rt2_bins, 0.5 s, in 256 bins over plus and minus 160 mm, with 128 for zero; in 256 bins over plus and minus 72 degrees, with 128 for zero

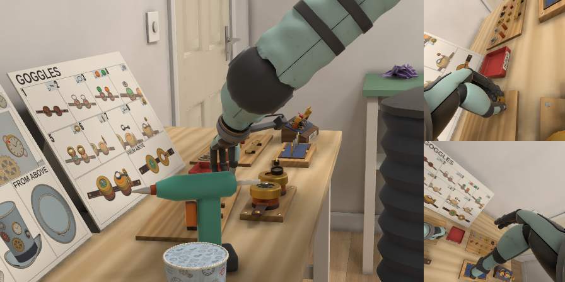R 405 1 406, 0 0 -100, 100 0 0, 81, tips 13 -10 103, 18 89 104, 3 90 105. L 473 97 21, 0 0 -100, -92 39 0, 7, tips 13 -27 104, 21 -48 106, 5 -47 105. Camera -214 1082 374, 57 -79 -22, -81 -58 -3

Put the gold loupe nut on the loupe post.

0 128 128 128 128 128 128 0 128 128 128 128 128 128 128 128 128 127 128 143 128 128 128 255 128 128 128 128 128 128 128 128 128
